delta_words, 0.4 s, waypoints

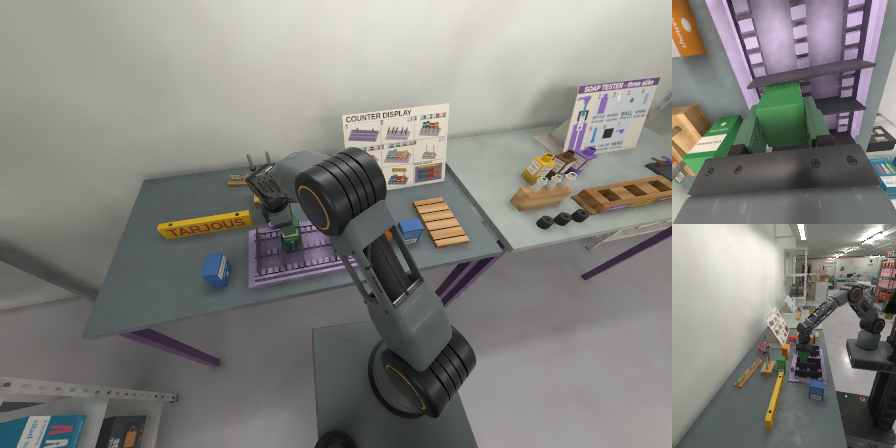R -149 601 461, 17 99 3, 21 0 -98, 45. Base. Camera 709, 0 79 61, 100 0 0

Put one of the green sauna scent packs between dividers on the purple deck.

R right 0 open 15 B500500500
